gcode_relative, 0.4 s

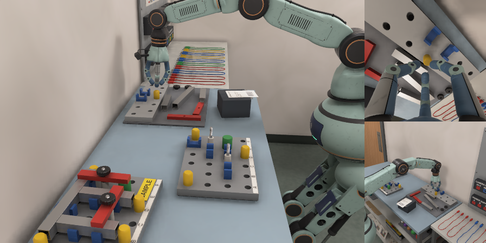R 682 -83 949, 8 0 -100, 18 -98 1, 23, tips 0 -20 147, 17 10 146, -17 10 147. Base. Camera 425 1221 1370, 11 -91 -41, -99 -12 0

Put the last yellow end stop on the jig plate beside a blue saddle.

G91 G1 X2.9 Y-6.0 Z-14.4 A0.0 B0.0 C0.0 S23.3
